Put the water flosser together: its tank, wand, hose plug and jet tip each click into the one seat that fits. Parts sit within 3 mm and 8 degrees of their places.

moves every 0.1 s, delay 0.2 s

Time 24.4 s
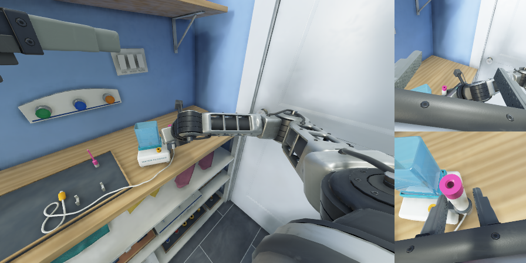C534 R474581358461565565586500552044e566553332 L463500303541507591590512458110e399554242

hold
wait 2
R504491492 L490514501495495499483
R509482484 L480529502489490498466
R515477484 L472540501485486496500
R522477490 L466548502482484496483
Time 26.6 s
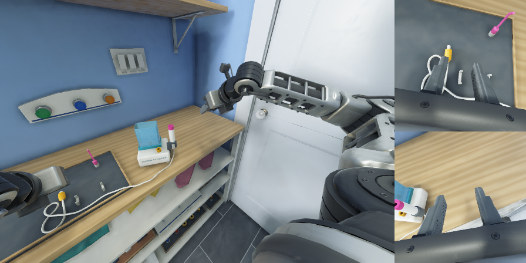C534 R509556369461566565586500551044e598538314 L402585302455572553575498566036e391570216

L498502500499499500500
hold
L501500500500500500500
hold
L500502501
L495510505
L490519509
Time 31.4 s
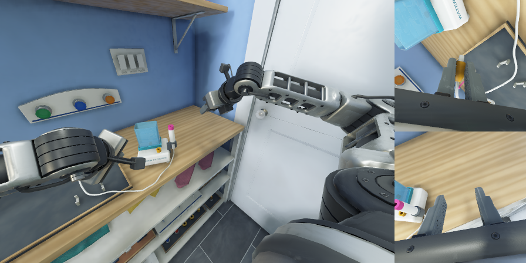C534 R509556369461566565586500551044e598538314 L441575323475570567456553428014e396535241

L522507525495526521500
L524507525496526521500
L524506524497525520500
L522506522497523519500
L517504516498517514500
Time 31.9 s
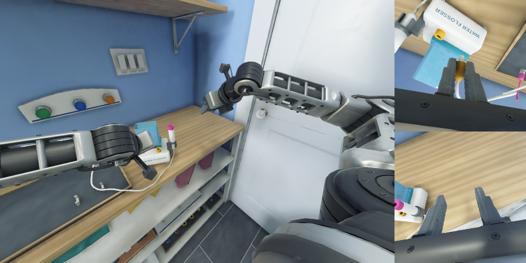C534 R509556369461566565586500551044e598538314 L453579337483569570411520459014e407530252

L512502510499511509500
L506501505499506505500
hold
hold
hold
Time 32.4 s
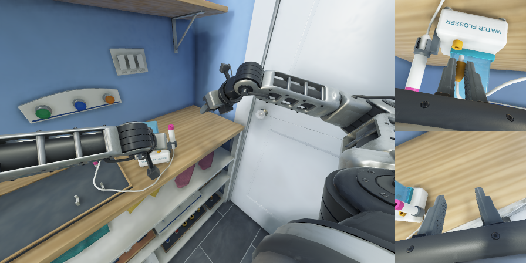C534 R509556369461566565586500552044e598538314 L460581344486568572402500481014e415528258

L501503508501500500500
L502507516
L502509516501501500500
L501508512
L500507507
L500508503
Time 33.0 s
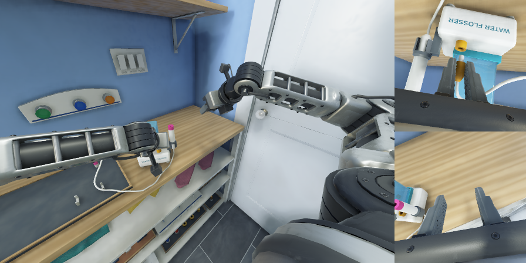C534 R509556369461566565586500551044e598538314 L460583349486568572402500481014e418530260

L501510500
L500510500
L500506500
hold
L500505500499500500500
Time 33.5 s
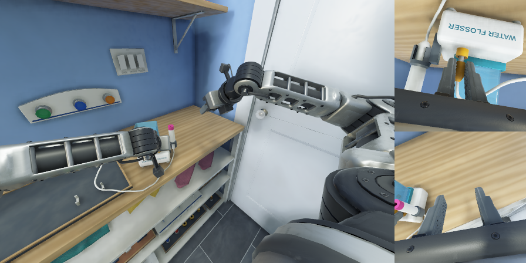C534 R509556369461566565586500551044e598538314 L460587351486567573402500481014e419533261

hold
hold
L500510500498500500500
L500514499
L500517500497500499500
L500521499495500499500
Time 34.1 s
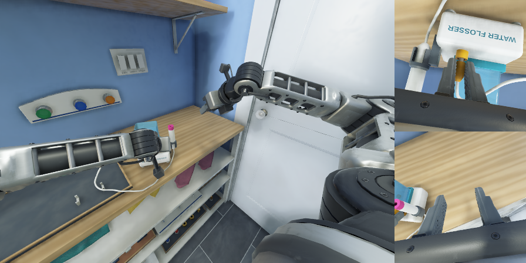C534 R509556369461565565586500552044e598538315 L460588351486566574402500482014e419534261

L500524499494500499500
L500527499493500499500
hold
L500525499
hold
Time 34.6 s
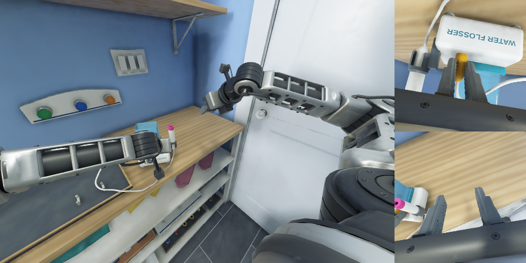C534 R509556369461565565586500552044e598538315 L460589352486566574402500481014e419535262

hold
L500519499495500499500
L500513499496500499500
L500507500498500499500
L500502500499500499500
L500499500
L500498500
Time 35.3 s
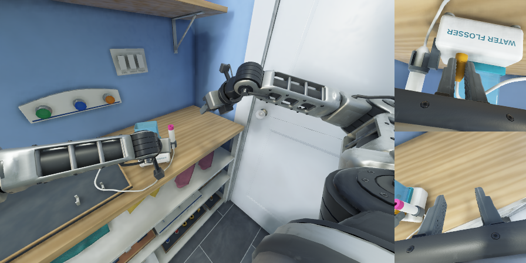C534 R509556369461565565586500551044e598538315 L460589351486566573402500481014e419534261

L500498500500500500500
hold
hold
L500499500501500500516
hold
L500501500500500500500
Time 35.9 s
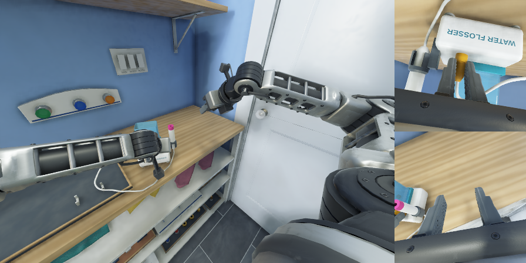C534 R509556369461566565586500551044e598538314 L460589351486567573402500481014e419534261

hold
hold
L500500499
hold
hold
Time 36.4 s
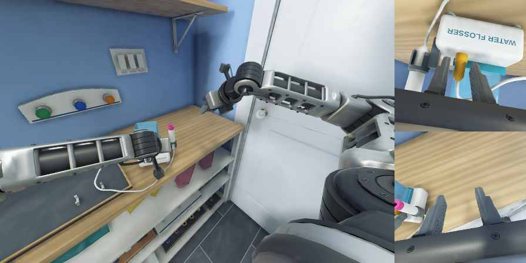C534 R509556369461566565586500552044e598538314 L460589351486567573402500482030e419534261

hold
L502491490
L503479480
L504470477496500500500
L503465479492500499500
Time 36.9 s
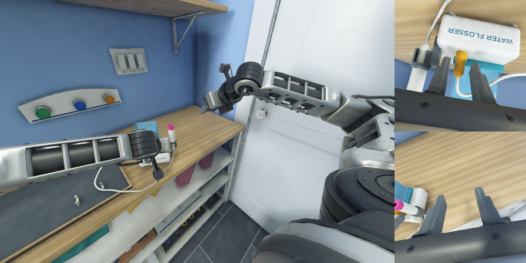C534 R509556369461566565586500552044e598538314 L461586348486567573402500482030e418533260

L500459484486499498500
L496459488483498496500
L488474492490490489500
L477494495499481483500
L470507497504476480500
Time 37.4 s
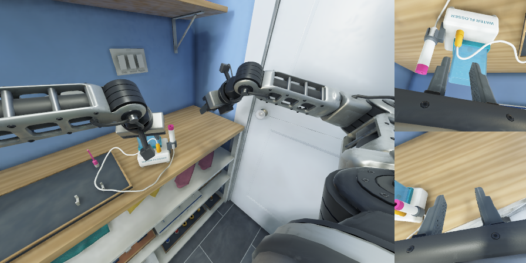C534 R509556369461566565586500551044e598538314 L461566339489581558402502478030e416519256

L470513498505475480503
L473514498505475481500
L477512498505475481500
L482509499504475480500
L487506500504476479500
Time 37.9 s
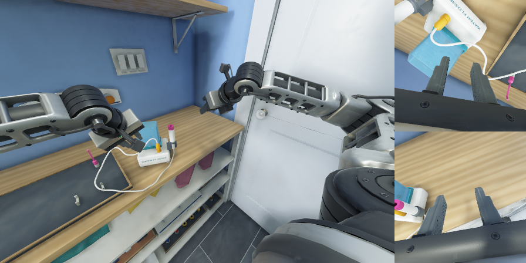C534 R509556369461566565586500552044e598538314 L446571337492580560429537440033e405525249

L490504500504476479500
L490502499504476479500
L490499499504476479500
L489497500504476479500
L483496499503476479500
